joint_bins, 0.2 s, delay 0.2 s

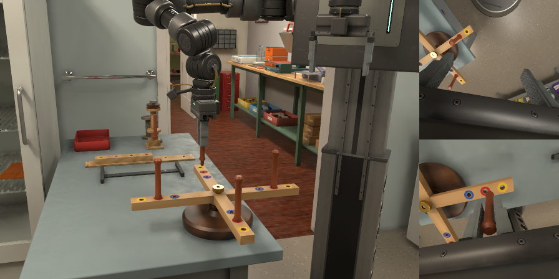R joints 89 55 -116 131 -69 -18 28, 357 -342 997, 0 0 -100, -71 -70 0, 18. L joints 127 -3 -102 128 -56 21 -137, 318 1 1215, 0 0 -100, 0 100 0, 110. Torso joints 898. Base. Camera 1265 198 1300, -84 -48 -27, -50 87 1

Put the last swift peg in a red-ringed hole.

128 127 128 127 128 128 129 0 128 129 128 128 128 128 127 255 128 128 128 128
